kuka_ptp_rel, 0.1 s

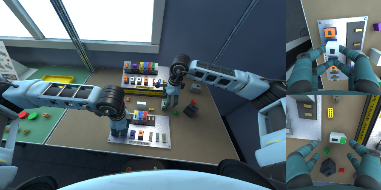R joints 82 50 -83 112 -94 93 -115, 435 -174 109, -1 1 -100, 100 -6 -1, 72, tips 18 -44 131, 19 44 131, -19 44 131, -19 -44 131. L joints 90 36 -94 135 -93 88 84, 294 73 107, 1 2 -100, 97 -25 0, 21, tips 19 17 130, 19 -21 132, -19 -5 126, -19 5 126. Torso joints 656. Base. Camera 129 -7 549, 62 -4 -78, -7 -100 0

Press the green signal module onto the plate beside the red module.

R: PTP_REL {A1 -0.36, A2 0.00, A3 -0.19, A4 -0.47, A5 -0.27, A6 -0.35, A7 0.26}
R: GRIP(72.1)
L: PTP_REL {A1 -0.64, A2 -0.13, A3 -0.77, A4 -0.10, A5 -1.30, A6 -0.56, A7 0.56}
L: GRIP(6.3)
